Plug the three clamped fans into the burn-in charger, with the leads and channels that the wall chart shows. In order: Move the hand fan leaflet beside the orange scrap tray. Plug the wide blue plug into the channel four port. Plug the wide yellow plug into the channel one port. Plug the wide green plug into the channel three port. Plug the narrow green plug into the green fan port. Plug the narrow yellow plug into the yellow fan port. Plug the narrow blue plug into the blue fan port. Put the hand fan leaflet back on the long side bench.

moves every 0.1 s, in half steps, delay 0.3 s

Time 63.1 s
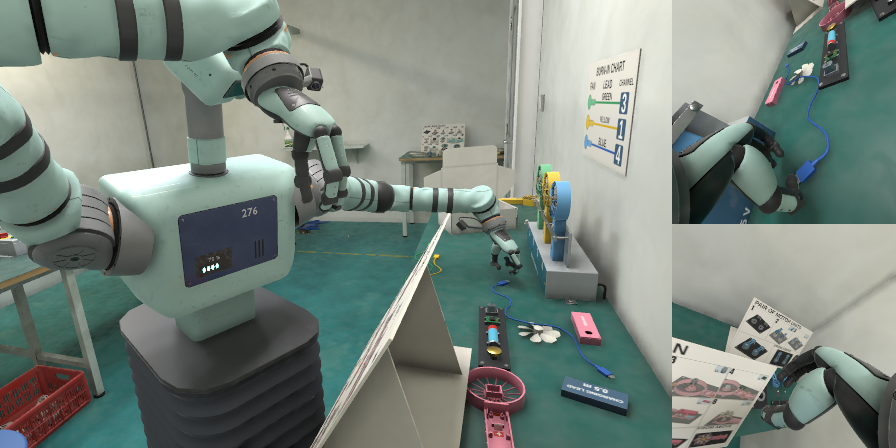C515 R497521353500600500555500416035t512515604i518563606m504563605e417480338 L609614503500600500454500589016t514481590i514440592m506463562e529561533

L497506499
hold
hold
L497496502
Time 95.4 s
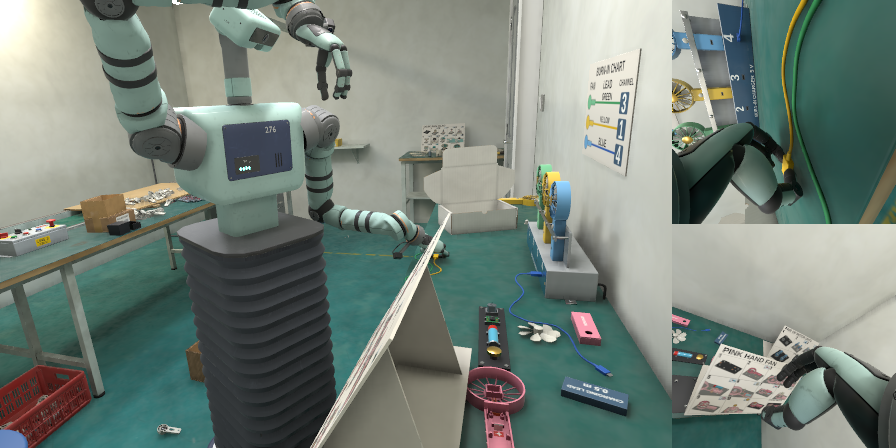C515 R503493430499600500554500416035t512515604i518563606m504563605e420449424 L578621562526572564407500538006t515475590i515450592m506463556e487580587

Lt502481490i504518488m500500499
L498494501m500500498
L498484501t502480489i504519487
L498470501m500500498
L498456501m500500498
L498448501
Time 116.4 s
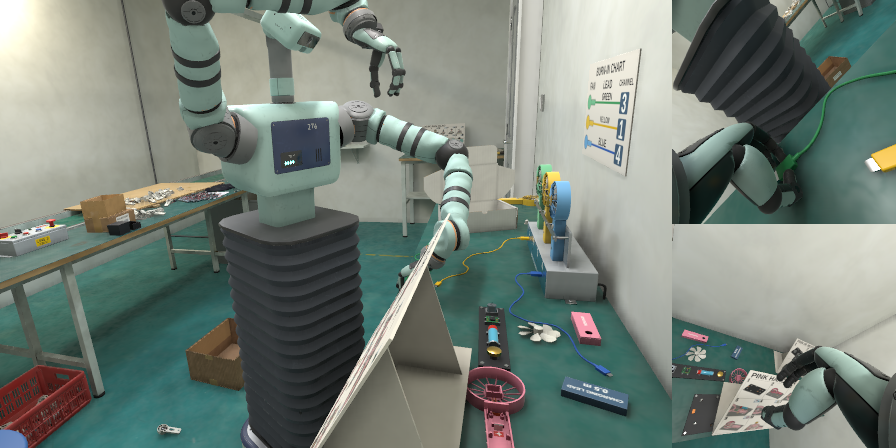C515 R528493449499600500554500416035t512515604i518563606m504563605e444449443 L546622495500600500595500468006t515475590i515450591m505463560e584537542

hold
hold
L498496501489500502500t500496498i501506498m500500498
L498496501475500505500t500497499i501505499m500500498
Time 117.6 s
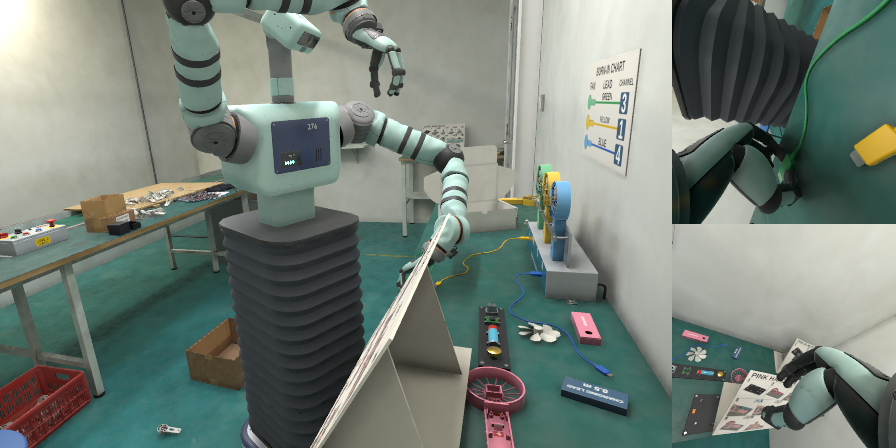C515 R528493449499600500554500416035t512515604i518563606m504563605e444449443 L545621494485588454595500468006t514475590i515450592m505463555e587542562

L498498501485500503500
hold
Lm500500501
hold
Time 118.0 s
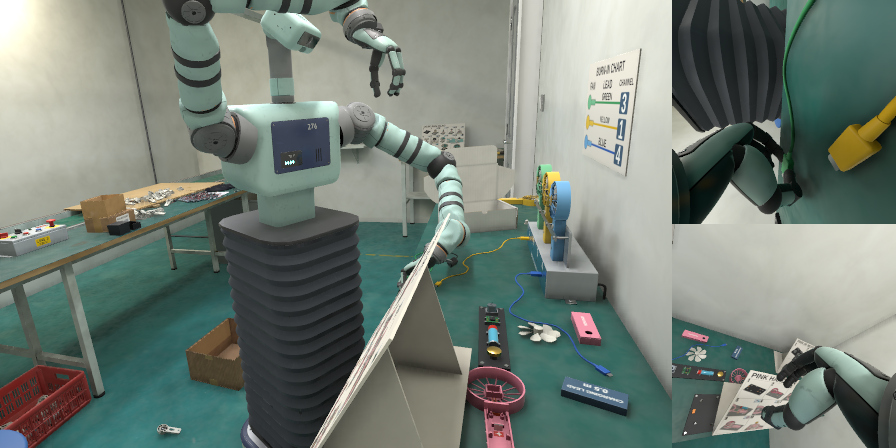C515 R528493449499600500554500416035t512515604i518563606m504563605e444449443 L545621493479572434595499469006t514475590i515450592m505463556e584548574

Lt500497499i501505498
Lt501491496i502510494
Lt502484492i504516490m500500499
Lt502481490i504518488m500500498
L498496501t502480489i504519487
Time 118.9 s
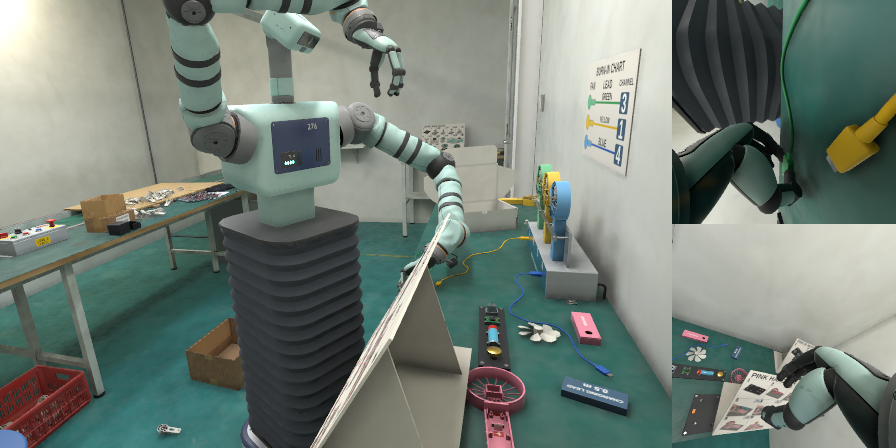C515 R528493449499600500554500416035t512515604i518563606m504563605e444449443 L545619494479572434595500469005t514475591i516451592m505463555e584548574

L497456499
L497468499
hold
L496494501
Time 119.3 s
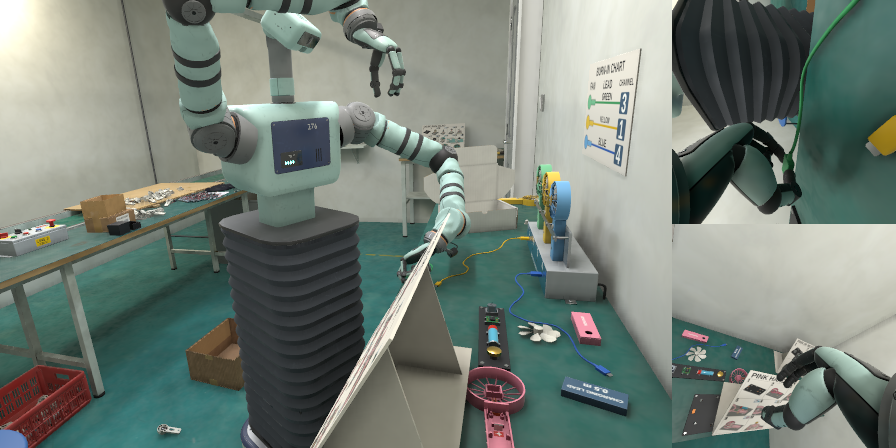C515 R528493449499600500554500416035t512515604i518563606m504563605e444449443 L545611493478572434595500469005t514474591i516451592m505462553e586544576

hold
hold
L501474502
L508452504500496500500
L536454514502480499500
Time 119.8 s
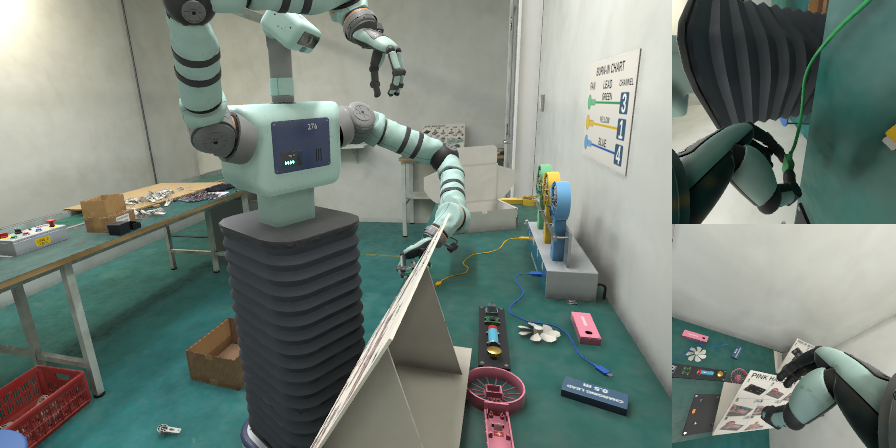C515 R528493449499600500554500416035t512515604i518563606m504563605e444449443 L545609493478572434595500469005t514474591i516451592m505462553e587542576

L566466522504464499500
L580482528506456498500
L584492530506454498500
L585496529506452501500
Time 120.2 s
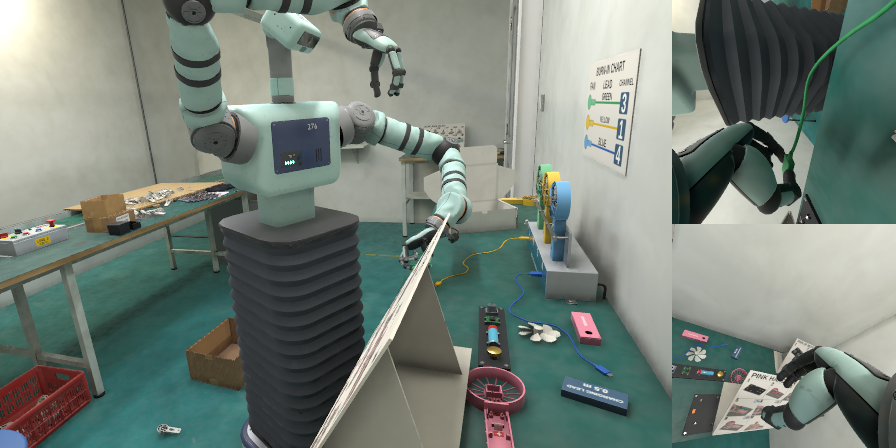C515 R528493449499600500554500416035t512515604i518563606m504563605e444449443 L551601495485573433598500479005t514474591i516451592m505462553e589535584

L585496529506452501500
L584496530506452501500
L584496530506454501500
L584496530506454501500
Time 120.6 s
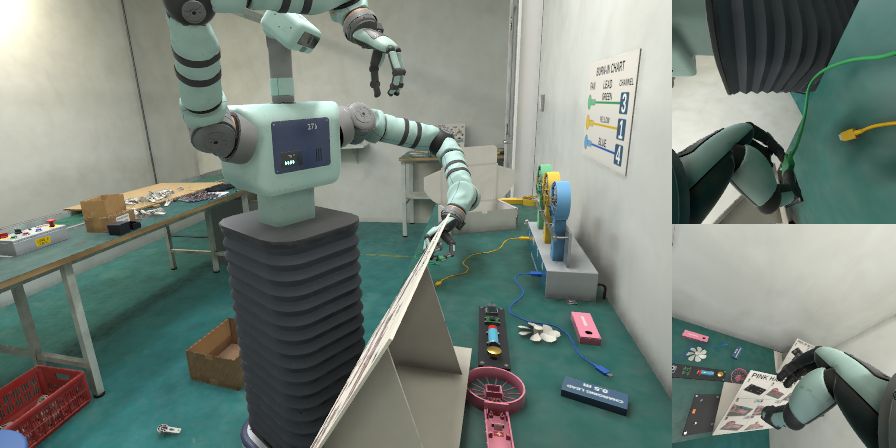C515 R528493449499600500554500416035t512515604i518563606m504563605e444449443 L571600502509576436599501514005t514474591i516451592m505462553e588529596

L585496529506452501500
L584496527504452502500
L585494529504454502500
L585494529504454502500
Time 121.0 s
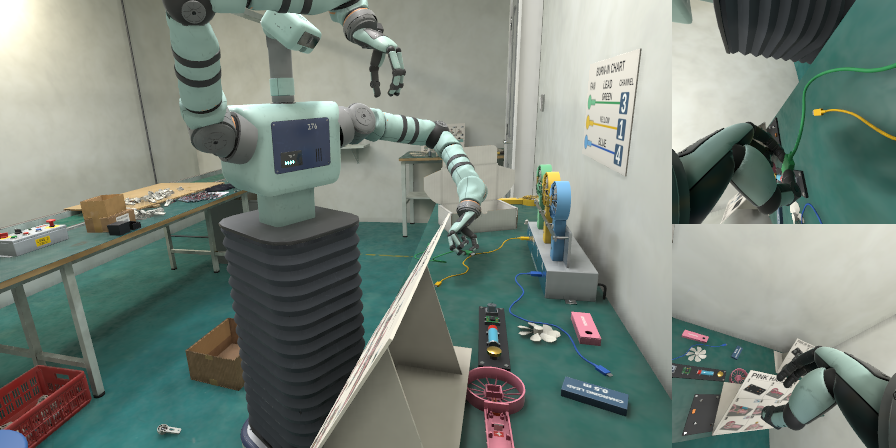C515 R528493449499600500554500416035t512515604i518563606m504563605e444449443 L589599508527579444590501544005t514474591i516450592m505462553e587525601

L585494529504452502500
L584496530505452504500
L581496529503454505500
L565494521501464502500
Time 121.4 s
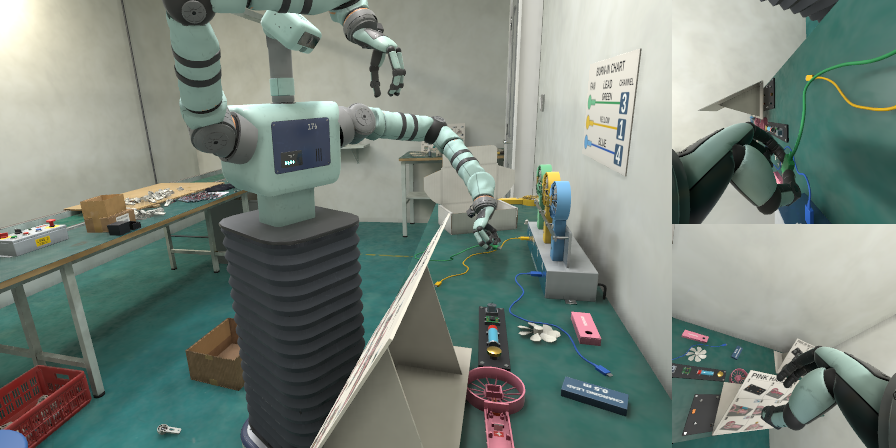C515 R528493449499600500554500416035t512515604i518563606m504563605e444449443 L609599515542581460569501573005t513474591i516450592m505462553e586522604

L543494514503474501500
L520496508502486499500
L505496504
hold
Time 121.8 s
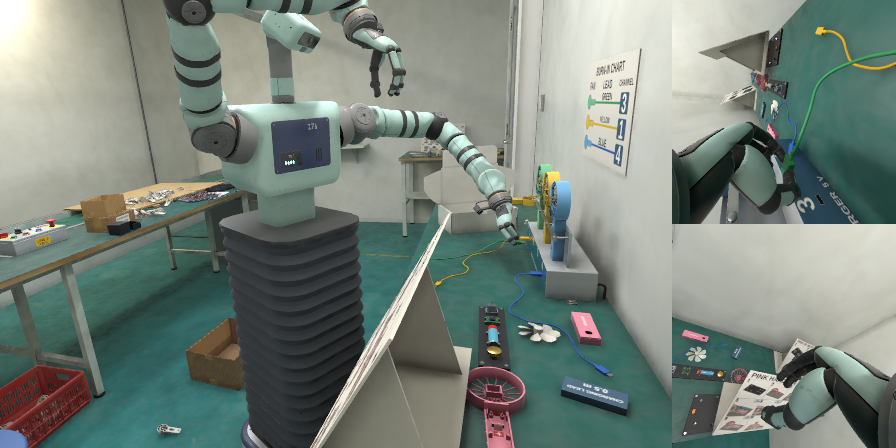C515 R528493449499600500554500416035t512515604i518563606m504563605e444449443 L628599521550584478540501592005t513474591i516450592m505462553e587517602

hold
Lt504480489i504519486m500500499
hold
L496496498
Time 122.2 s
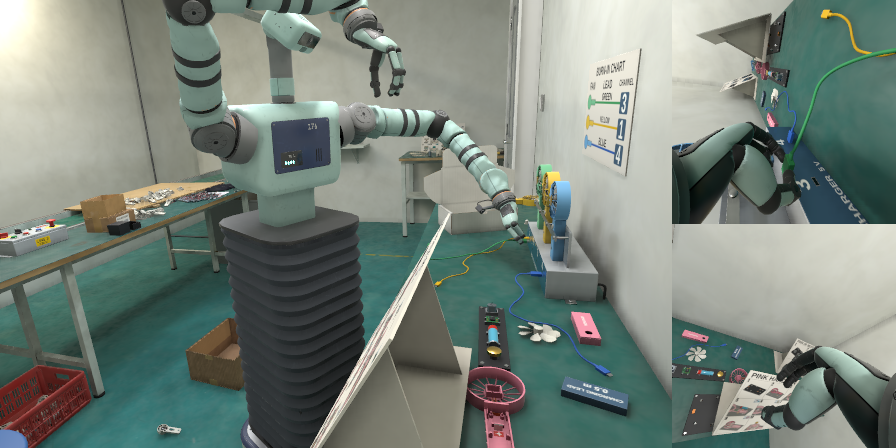C515 R528493449499600500554500416035t512515604i518563606m504563605e444449443 L630599522551584480536500593005t513474591i516450592m505462553e587517602

L494496499
hold
hold
hold
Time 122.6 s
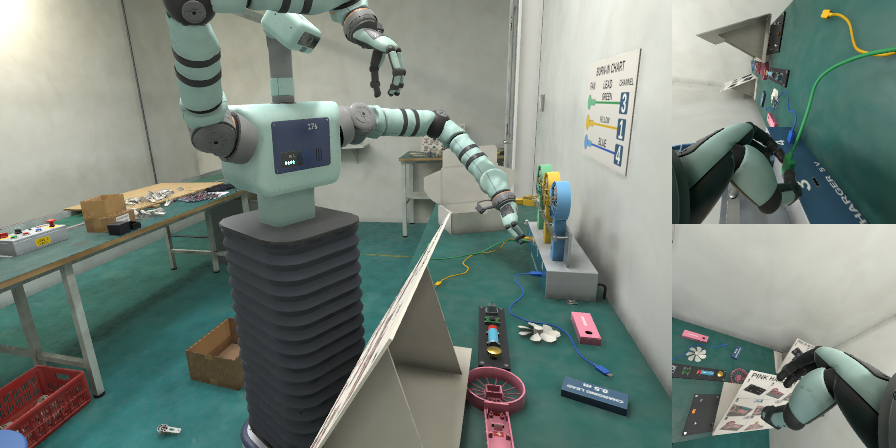C515 R528493449499600500554500416035t512515604i518563606m504563605e444449443 L629599522551584480536500593005t515474591i515451592m505462552e587517602

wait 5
L498508501
L500520500
L501530502502500499500
L502536503
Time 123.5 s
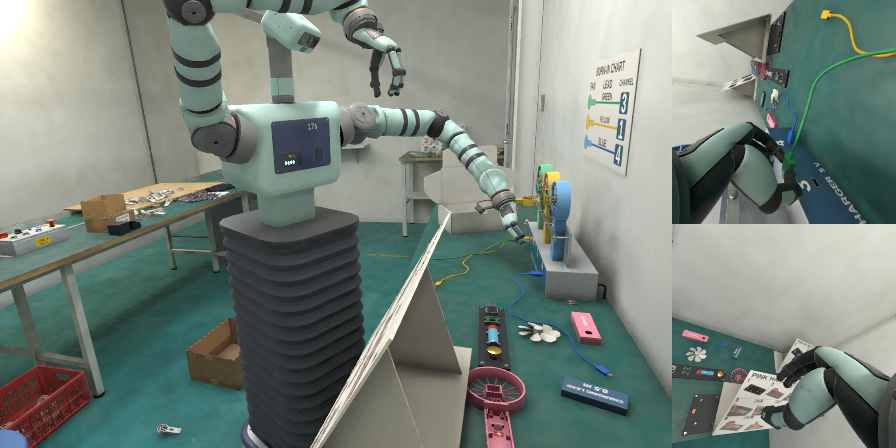C515 R528493449499600500554500416035t512515604i518563606m504563605e444449443 L629599522551584480536500593005t515474591i515451592m505462552e587518602

L506538501501500497500
L506538501501498497500
L506526498501498497500
L508514497
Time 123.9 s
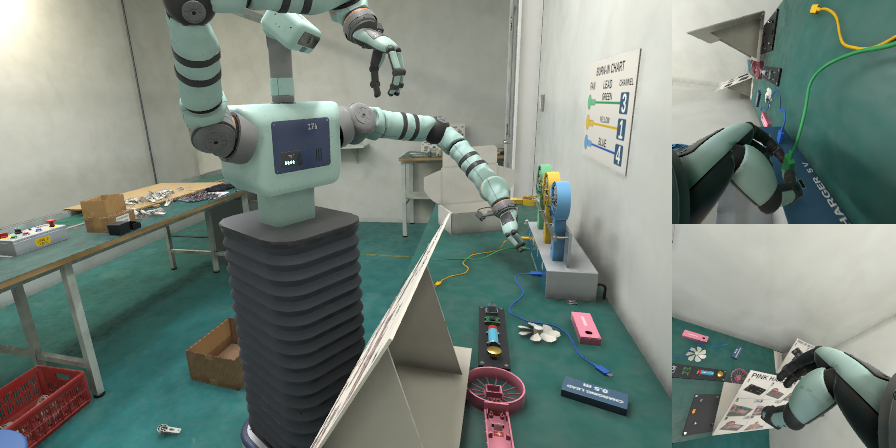C515 R528493449499600500554500416035t512515604i518563606m504563605e444449443 L630606522551584481536499593005t515474591i515451592m505462552e587523601

L506504498
hold
hold
hold
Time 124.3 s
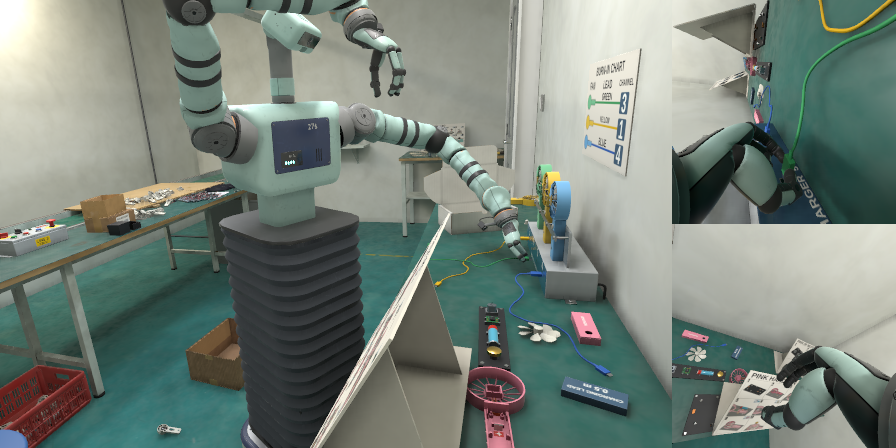C515 R528493449499600500554500416035t512515604i518563606m504563605e444449443 L633613522552583481536499593005t515474591i515451592m505462552e586530598

hold
hold
L499494498
hold
L498496501
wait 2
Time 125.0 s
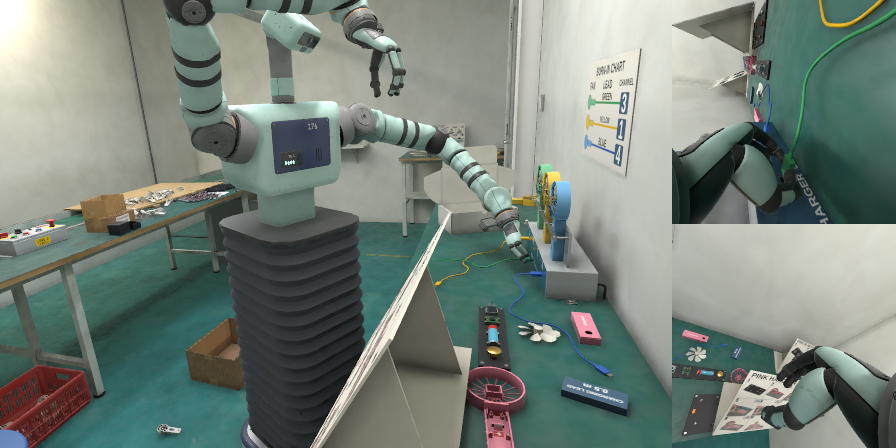C515 R528493449499600500554500416035t512515604i518563606m504563605e444449443 L633613522552583482535498593005t515474591i515451592m505462552e586530598

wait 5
L498496497
L498496494499502498500
L500496493
L499496496
hold
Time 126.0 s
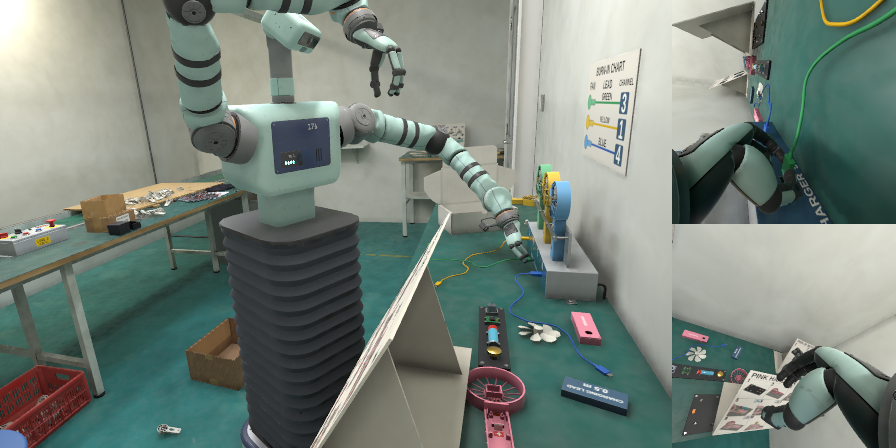C515 R528493449499600500554500416035t512515604i518563606m504563605e444449443 L633613521553583481536499593005t515474591i515451592m505462552e586531598

L499496498
L502496496
L505496497
L506496498502500499500
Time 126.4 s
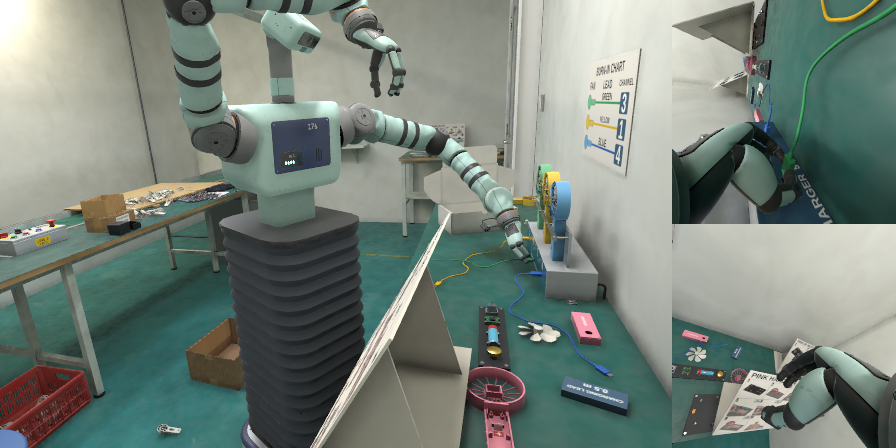C515 R528493449499600500554500416035t512515604i518563606m504563605e444449443 L633613521553583481536499593005t515474591i515451592m505462552e586531597

L506496498
hold
L502496499
L502496499
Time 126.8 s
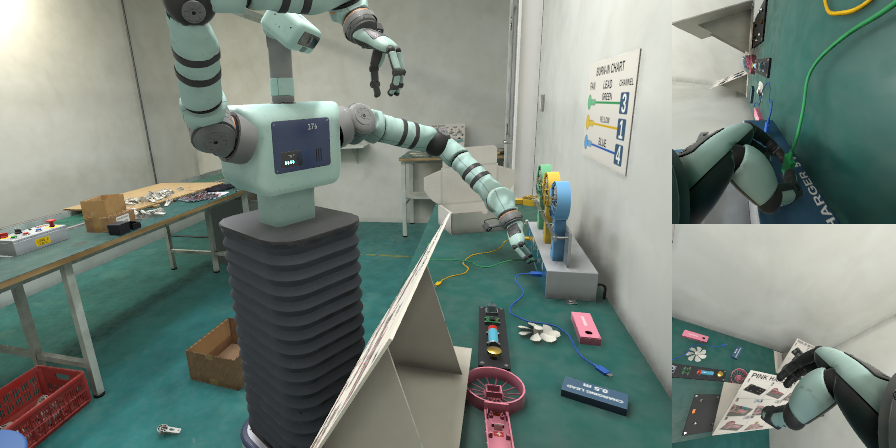C515 R528493449499600500554500416035t512515604i518563606m504563605e444449443 L635613520553583481536498593005t515474591i515451592m505462552e587532596

hold
hold
L506496498
L512496497
L515496497500506500500t500480488
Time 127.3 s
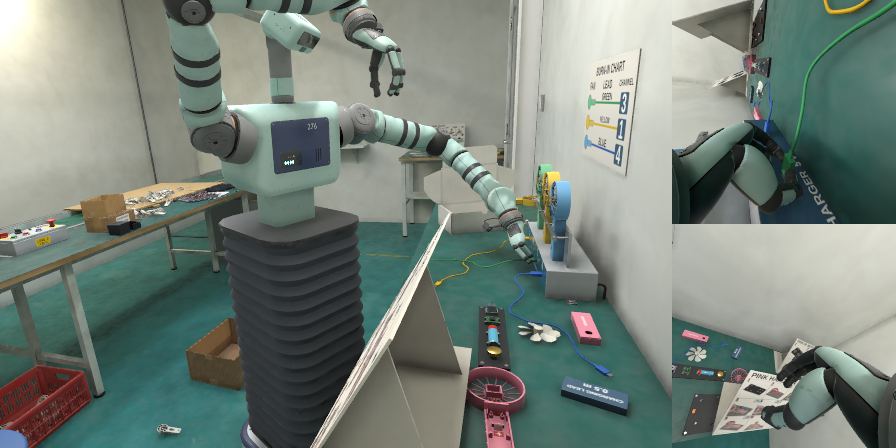C515 R528493449499600500554500416035t512515604i518563606m504563605e444449443 L635613520553583481536498593005t516474591i515451592m505462552e587532596

L515498497499510498500
L514498495499496498500
L514498493500480500500
L514498495500490500500
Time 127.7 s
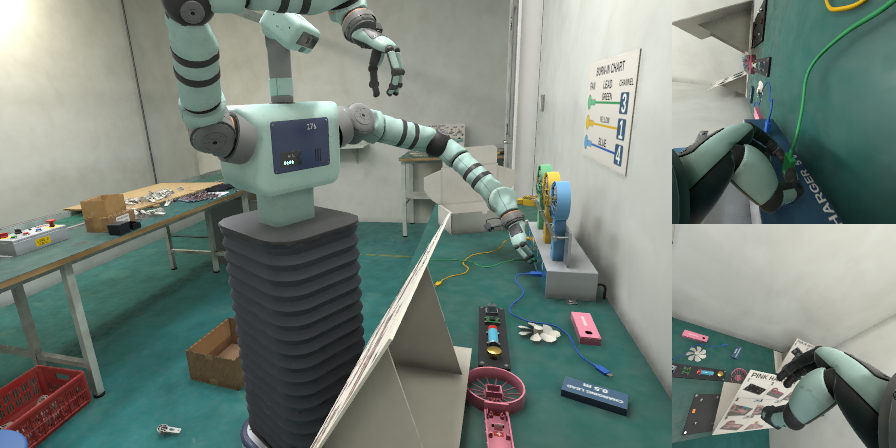C515 R527493449500600500554500416035t512515604i518563606m504563605e444449443 L636613520552583480538498592005t517474591i515451592m505462552e587533595

L511498498500504500500
L507496500499506498500
hold
hold
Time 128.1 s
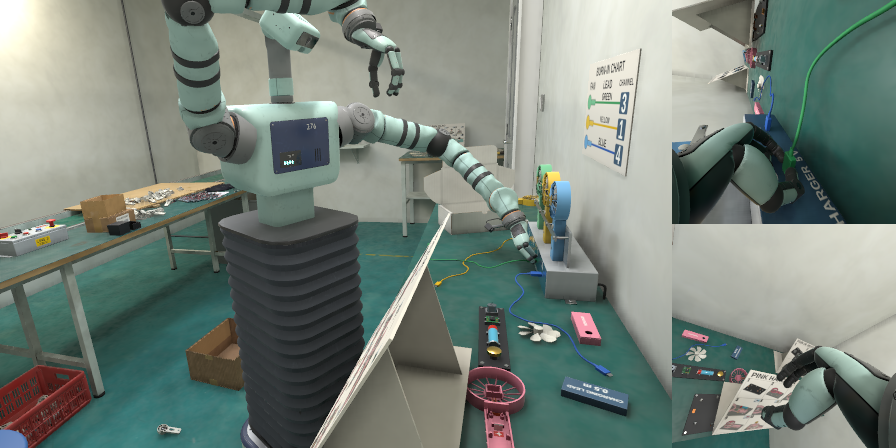C515 R527493449499600500554500416035t512515604i518563606m504563605e444449443 L637613519553583483534498594005t517475591i515451592m505462552e587532594

hold
L500498500
hold
hold
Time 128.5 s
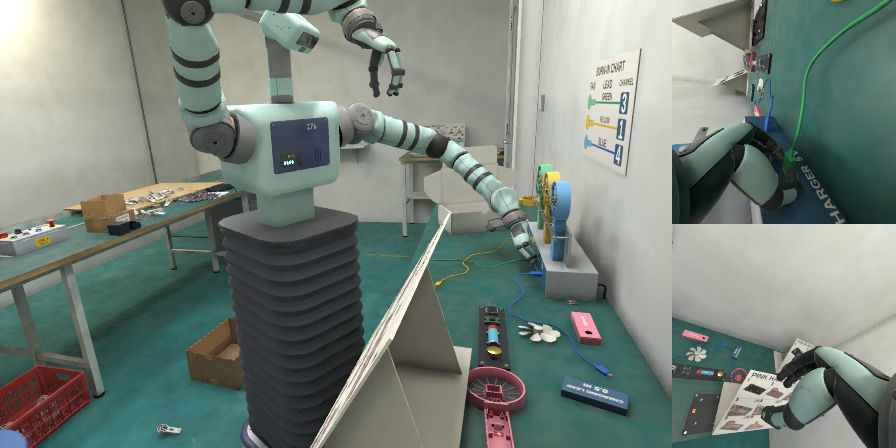C515 R527493449499600500554500416035t512515604i518563606m504563605e444449443 L637613519553582481536498593005t517475591i515451592m505462552e587533594

hold
L498496501
hold
Lt498480488
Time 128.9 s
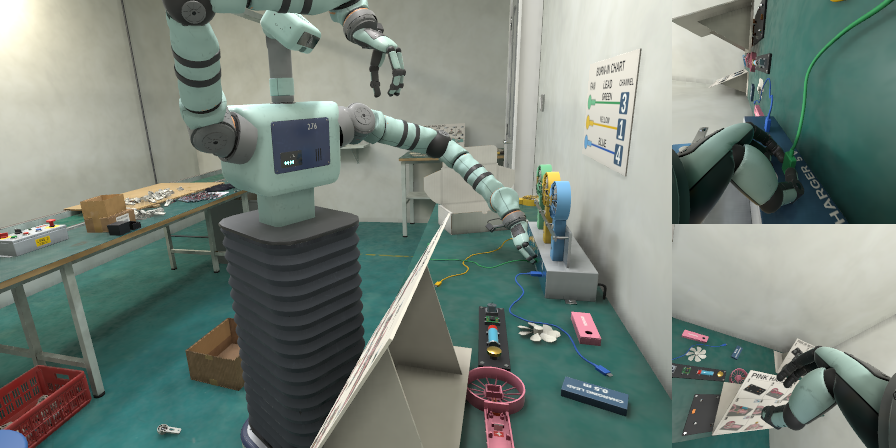C515 R528493449499600500554500416035t512515604i518563606m504563605e444449443 L637613519553582481536498593005t517474591i515451592m505462552e587533595

hold
L497496499
hold
hold
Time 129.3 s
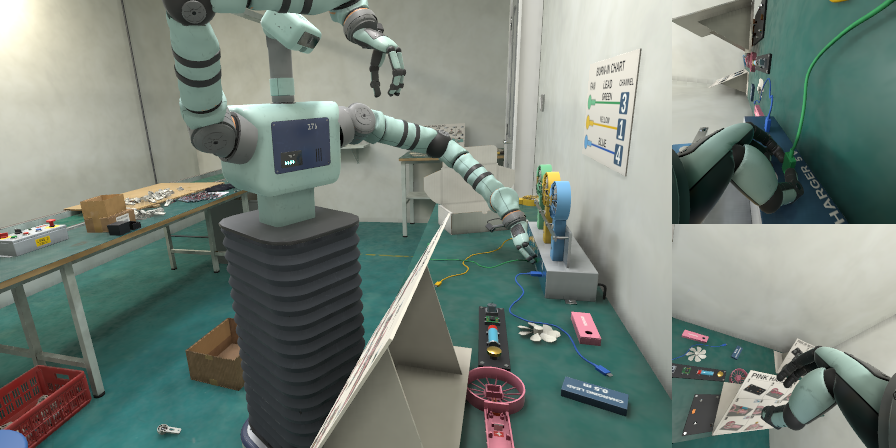C515 R528493449499600500554500416035t512515604i518563606m504563605e444449443 L637613519553582481536498593005t516474591i515451592m505462552e587533595

hold
Lt499484491i503516489
Lt499493497i501507496
Lt500501500i500499500
hold
Lt500502500i500498500
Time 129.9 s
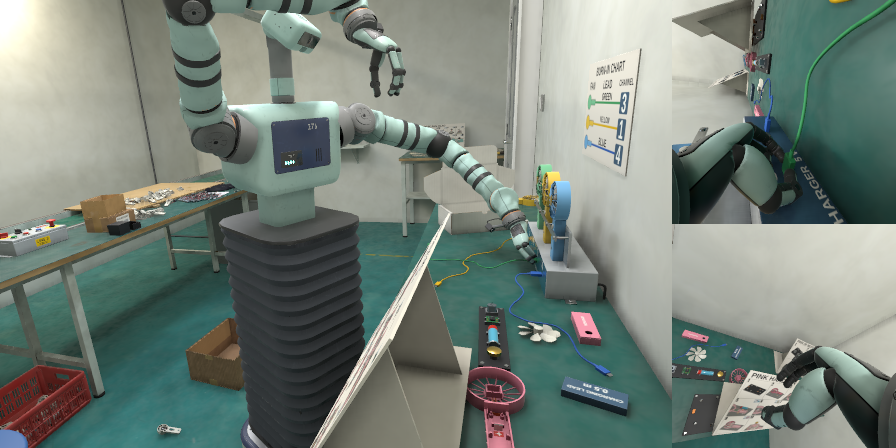C515 R528493449499600500554500416035t512515604i518563606m504563605e444449443 L637613519553582481536498593005t515474591i516451592m505462552e587533595

Lt500503500i500497500
Lt499505500i499494500m500500501
Lt499508500i499492499m500501505
Lt499504500m500502506
Lt499501500m500501506
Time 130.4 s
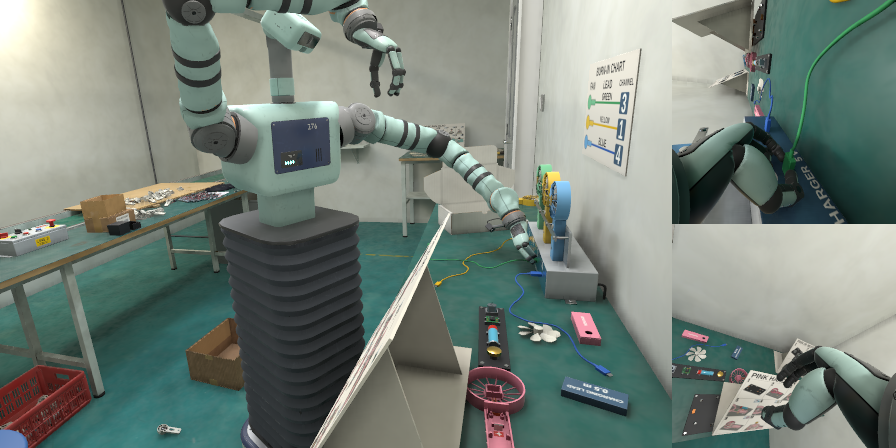C515 R528493449499600500554500416035t512515604i518563606m504563605e444449443 L637613519553582481536498593009t515477591i515448592m505462552e587533595

Lt500498500m500500505
Lm500500504
L497494502m500500503
L491478504
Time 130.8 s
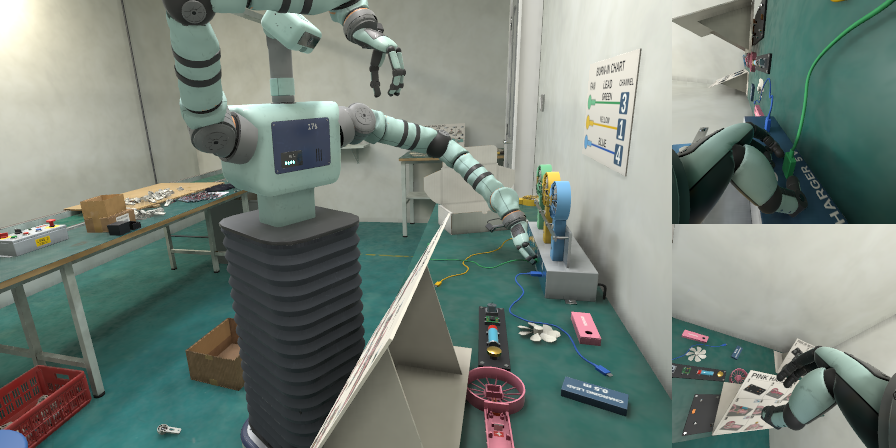C515 R528493449499600500554500416035t512515604i518563606m504563605e444449443 L637613519553582481536498593017t514482591i514441591m505464559e587533595

L480458506498500501500
L457442515
L433438522
L412458531
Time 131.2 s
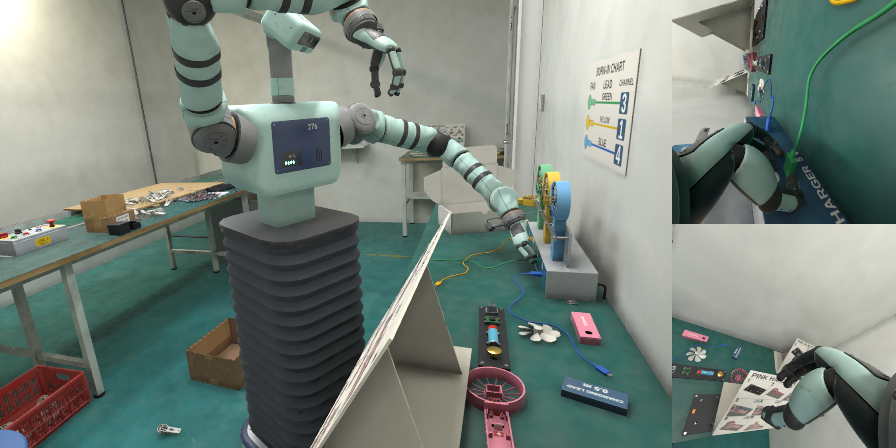C515 R528493449499600500554500416035t512515604i518563606m504563605e444449443 L636610520553582481536499593016t514481591i514440591m505464562e587528597

L403480532
L418492525
L440496519
L468498510
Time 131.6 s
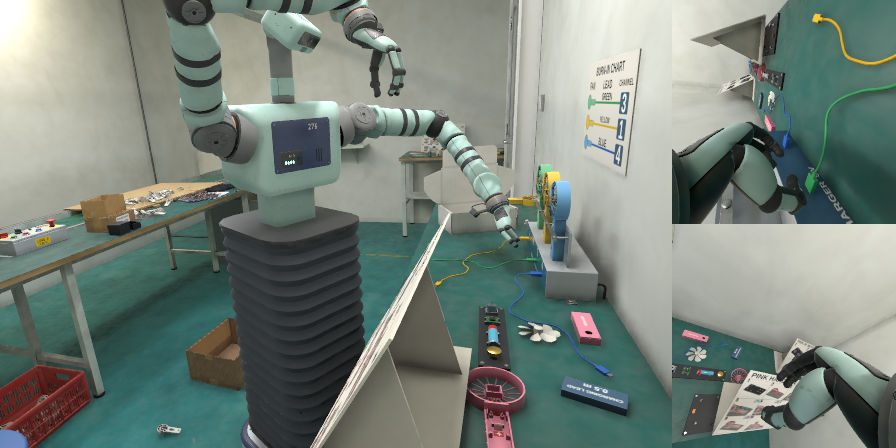C515 R528493449499600500554500416035t512515604i518563606m504563605e444449443 L623601524553582480536499593016t514481591i514440591m505464562e587515604

L488498503
hold
hold
hold
